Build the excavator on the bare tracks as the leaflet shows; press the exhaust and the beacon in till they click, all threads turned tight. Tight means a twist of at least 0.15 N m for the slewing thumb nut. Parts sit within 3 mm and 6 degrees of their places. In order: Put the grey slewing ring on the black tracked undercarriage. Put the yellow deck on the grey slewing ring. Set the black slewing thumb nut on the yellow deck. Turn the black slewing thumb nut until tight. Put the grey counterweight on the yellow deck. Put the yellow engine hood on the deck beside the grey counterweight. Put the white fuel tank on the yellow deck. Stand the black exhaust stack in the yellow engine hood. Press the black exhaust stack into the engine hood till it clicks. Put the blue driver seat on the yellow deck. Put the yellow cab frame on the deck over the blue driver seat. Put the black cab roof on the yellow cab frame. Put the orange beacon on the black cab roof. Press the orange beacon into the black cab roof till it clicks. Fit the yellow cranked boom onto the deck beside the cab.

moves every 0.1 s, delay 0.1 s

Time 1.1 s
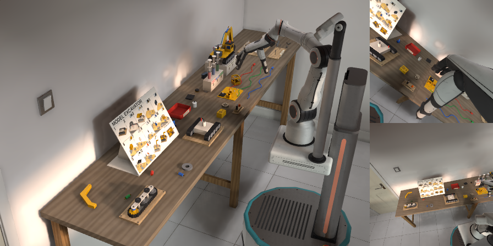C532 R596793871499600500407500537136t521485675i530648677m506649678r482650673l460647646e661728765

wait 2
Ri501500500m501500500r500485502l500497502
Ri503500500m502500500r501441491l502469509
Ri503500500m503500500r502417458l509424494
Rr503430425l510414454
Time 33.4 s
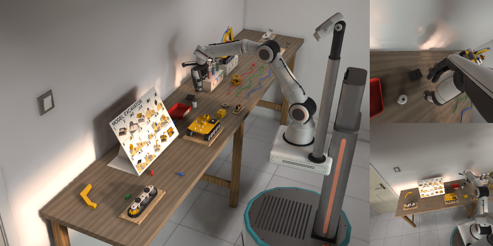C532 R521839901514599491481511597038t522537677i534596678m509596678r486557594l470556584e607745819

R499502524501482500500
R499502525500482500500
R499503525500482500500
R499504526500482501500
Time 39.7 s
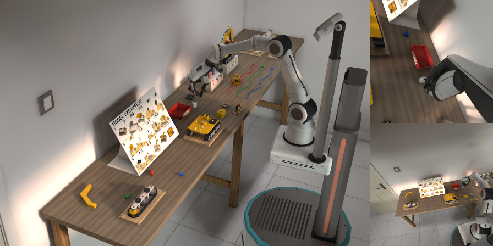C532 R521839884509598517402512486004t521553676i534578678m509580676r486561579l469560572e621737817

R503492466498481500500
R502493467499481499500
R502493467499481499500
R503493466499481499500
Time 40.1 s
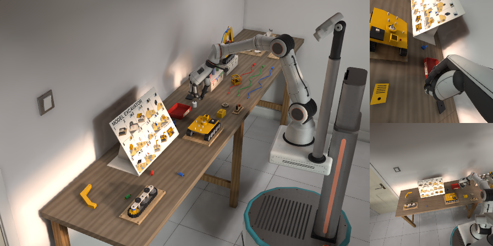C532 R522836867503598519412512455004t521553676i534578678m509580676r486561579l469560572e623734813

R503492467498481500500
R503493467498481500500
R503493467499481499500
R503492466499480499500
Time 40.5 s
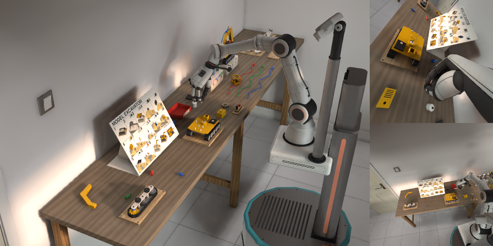C532 R522833855498598519426511434004t521553676i534578678m509580676r486561579l469560572e624733809

R503492466499481499500
R503493466499481499500
R503493465499481499500
R503492464498481499500
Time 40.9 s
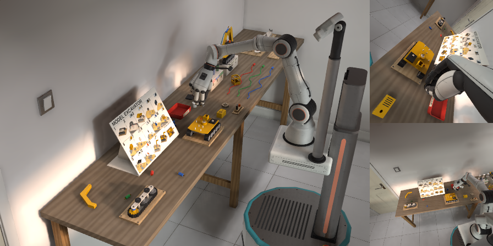C532 R523830838492598518451512413004t521553676i534578678m509580676r486561579l469560572e625732806

R503491463499481499500
R503491462499480500500
R503492460499481499500
R503496458499481499500
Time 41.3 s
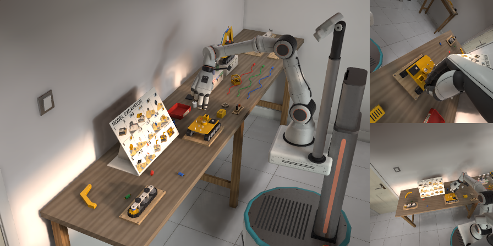C532 R524827821487598514479512403004t521553676i534578678m509580676r486561579l469560572e625731802

R503501459499482499500
R503509468499486499500
R502514481499491499500
R501510492499495500500
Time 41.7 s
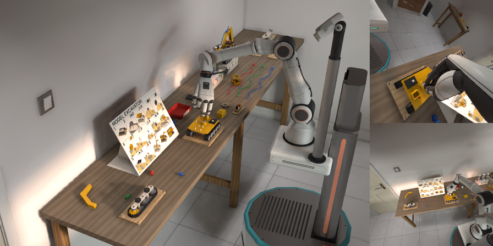C532 R525829805485598511502512401004t521553676i534578678m509580676r486561579l469560572e623731798

hold
R501499500499500500500
Rt503517494m500495498
R500499501499500500500
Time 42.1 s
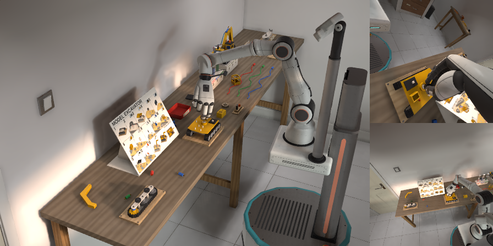C532 R525831804485598510505511401004t521553676i534578678m509580676r486561579l469560572e621732798

R498499504498500498500
R495500507496501495500
R493501508495501493500
R493501508495501493500
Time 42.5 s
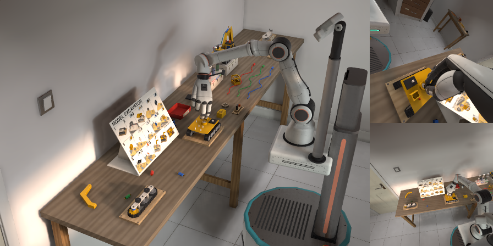C532 R524831805489599507505507400004t521553676i534578678m509580676r486561579l469560572e618733800

R493500507496500493500
R494501507497500494500
R496504504
R500508502499500499500
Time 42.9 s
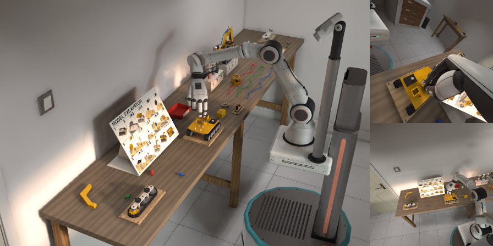C532 R520832808500600500505500400004t521553676i534578678m509580676r486561579l469560572e608739805

R501510500
R501512500
R502511500
R502513499t506518494i499496499m500496499
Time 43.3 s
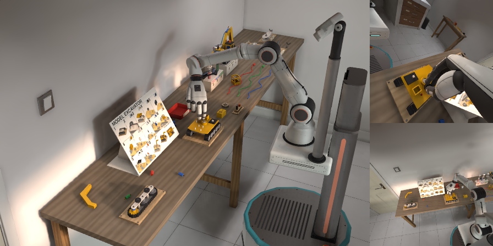C532 R520836809500600499505499400000t520556675i533574676m509578676r486561579l469560572e606741806

Rt503509498m500496499l501499501
R502510499t502504499i500500501m500499500r500500501l501499502
Rt502500500i500502501m500501500r500499503l501498503
Rr500498505l501498504
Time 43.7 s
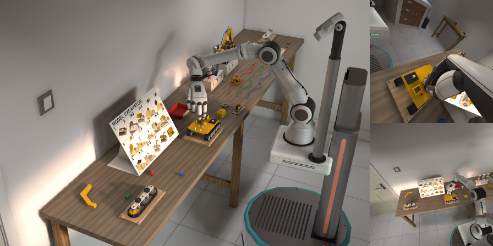C532 R520836809500600499505499400000t520556675i533573676m509577676r486561580l469559573e606741806

hold
R501506500r500499504l501499503
R501502500
R501498500
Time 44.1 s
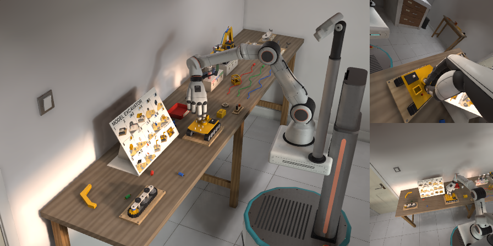C532 R520836809500600499505499400000t520555675i532573676m509578676r486559586l470557577e606741806

R501494499r500500501l500500501
Rt501501500
R502497500i501500500
Rt500502500m500499500
